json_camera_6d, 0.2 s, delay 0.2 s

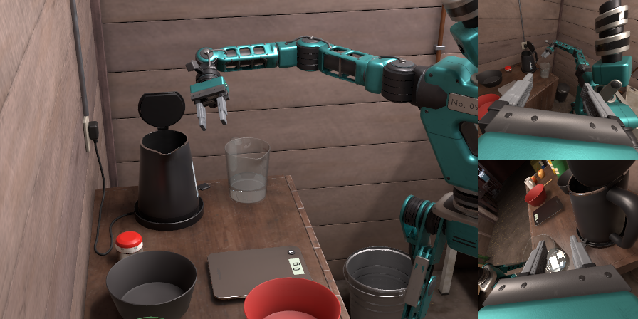R -69 -99 1882, 11 84 -53, -95 25 21, 46. L 520 -202 1358, -65 -6 75, 73 -30 61, 94. Camera 975, -1 -89 -46
{"right": {"position": [-0.069, -0.099, 1.882], "rotation": [-0.308, -0.481, -0.820, -0.945, 0.252, 0.207], "gripper": 0.046}, "left": {"position": [0.520, -0.202, 1.358], "rotation": [-0.190, -0.952, -0.240, 0.732, -0.300, 0.612], "gripper": 0.094}}

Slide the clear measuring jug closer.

{"right": {"position": [-0.051, -0.096, 1.898], "rotation": [-0.115, -0.325, -0.939, -0.981, 0.186, 0.056], "gripper": 0.046}, "left": {"position": [0.520, -0.202, 1.358], "rotation": [-0.190, -0.952, -0.240, 0.732, -0.300, 0.611], "gripper": 0.094}}
